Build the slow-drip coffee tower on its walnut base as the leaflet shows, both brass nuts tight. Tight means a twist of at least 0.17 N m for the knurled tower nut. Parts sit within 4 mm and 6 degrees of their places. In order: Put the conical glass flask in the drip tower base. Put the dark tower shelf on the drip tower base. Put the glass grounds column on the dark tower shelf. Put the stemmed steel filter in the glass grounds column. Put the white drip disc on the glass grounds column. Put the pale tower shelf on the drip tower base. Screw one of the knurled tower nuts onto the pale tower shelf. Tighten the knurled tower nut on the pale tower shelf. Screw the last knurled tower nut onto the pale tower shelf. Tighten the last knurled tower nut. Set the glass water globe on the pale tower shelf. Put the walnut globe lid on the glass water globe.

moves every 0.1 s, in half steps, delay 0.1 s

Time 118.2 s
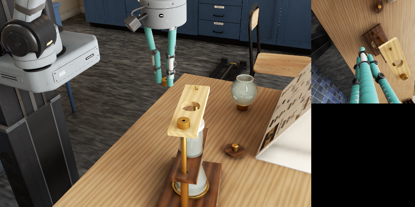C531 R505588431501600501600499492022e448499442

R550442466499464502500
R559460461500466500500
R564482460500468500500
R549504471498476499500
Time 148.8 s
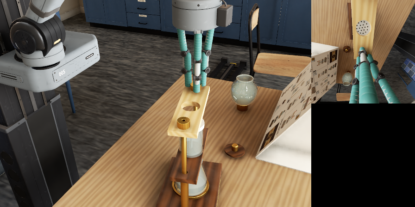C531 R521588420500600500412500452022e465506437

hold
R500500500
hold
hold
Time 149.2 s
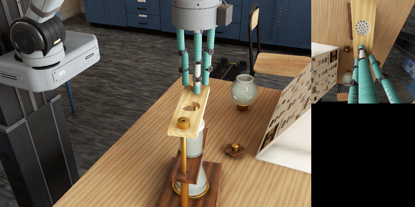C531 R521587420501600500412501453039e465506437

hold
hold
R500486500
R502470501500498500500
R509458505495490496500
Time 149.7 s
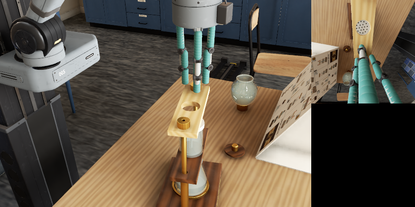C531 R521586420501600500412501452038e465506438

R515454516494482492500
R525466532492474488500
R530484544490468487500
R531504550490468487500e478494523
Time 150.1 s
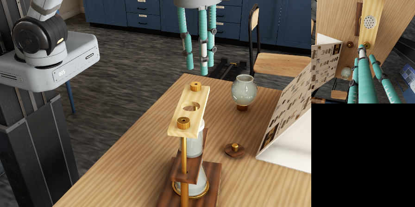C531 R525578425508600496421504439038e462503441

R530518552492468485500
R525526551492466485500
R525528551490466484540
R524530552492468482540
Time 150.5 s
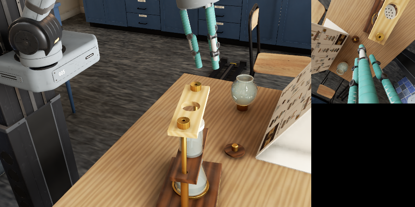C531 R531582436520598492439506421038e459502446

R524532552492468482540
R524534549490468484540
R524534549490468484540
R524534552492466488540
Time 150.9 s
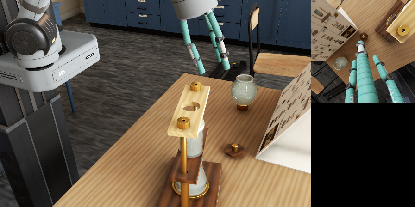C531 R536589447534594490460505409066e455501450

R524536555491466492540
R526538556491464495540
R527538557493464499500
R524540558494464500500
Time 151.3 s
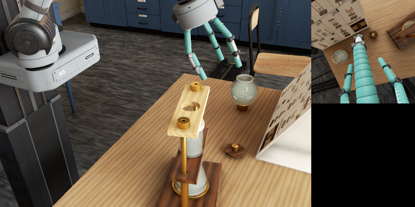C531 R542597459541591494485500401102e458503454

R526538559496464499500
R526536559494462498500
R529536559493462496500
R529536559493464496500
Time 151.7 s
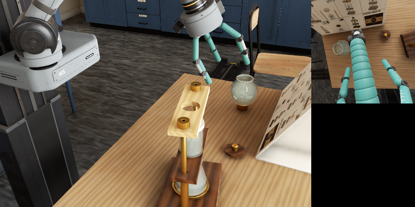C531 R547605471542591501513494401120e466507459

R529534559491466498500
R529534559490466497500
R529534559488466495500
R528534556487466497500e529534530
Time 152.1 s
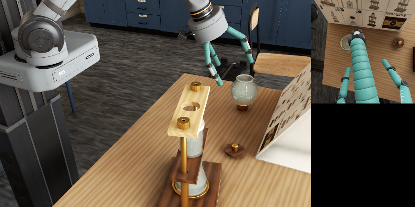C531 R554613484544590505538487409120e474513465

R530532554487466497500e529532530
R524530539490476497500
R519524524495488496500
R509512511498494499500
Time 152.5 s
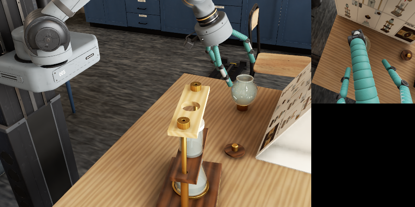C531 R560620494544590506556478420120e481519472

hold
hold
hold
R505510504
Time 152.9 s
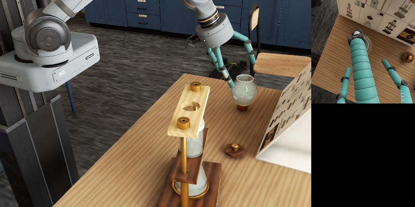C531 R560620495544589507557478421120e483520473

R508522507
R515536507
R522546505500500497500
R525550505
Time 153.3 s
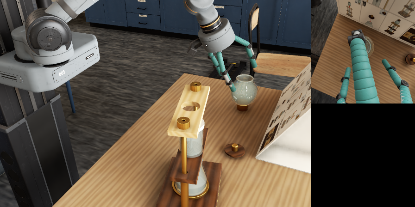C531 R563626496544589507557478421120e485524474

R525550505
R524546502500500500500
R521542503
R516530503
